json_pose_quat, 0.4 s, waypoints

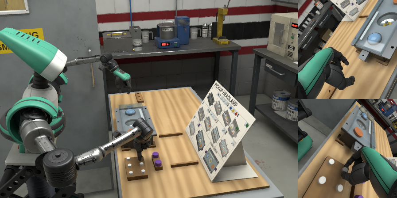R 461 -214 46, 1 1 -100, 4 100 1, 4, tips 15 32 124, 16 59 125, 7 44 72, -10 40 63, -21 39 57. L 449 318 136, 1 0 -100, -87 49 -1, 22, tips 15 -21 124, 15 -73 125, 6 -43 74, -10 -40 66, -21 -39 59. Base. Camera 348 -1270 773, 14 91 -40, 99 -17 -3
{"right": {"position": [0.461, -0.214, 0.046], "rotation": [0.007, 0.021, 1.000, 0.006], "gripper": 0.004, "thumb": [0.015, 0.032, 0.124], "index": [0.016, 0.059, 0.125], "middle": [0.007, 0.044, 0.072], "ring": [-0.010, 0.040, 0.063], "little": [-0.021, 0.039, 0.057]}, "left": {"position": [0.449, 0.318, 0.136], "rotation": [0.003, -0.504, 0.864, -0.004], "gripper": 0.022, "thumb": [0.015, -0.021, 0.124], "index": [0.015, -0.073, 0.125], "middle": [0.006, -0.043, 0.074], "ring": [-0.010, -0.040, 0.066], "little": [-0.021, -0.039, 0.059]}, "base": [0.000, 0.000, 0.000]}

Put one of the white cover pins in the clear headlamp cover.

{"right": {"position": [0.461, -0.214, 0.057], "gripper": 0.000, "thumb": [0.016, 0.039, 0.122], "index": [0.017, 0.053, 0.123], "middle": [0.007, 0.044, 0.067], "ring": [-0.010, 0.041, 0.059], "little": [-0.021, 0.040, 0.054]}, "left": {"little": [-0.021, -0.039, 0.060]}}
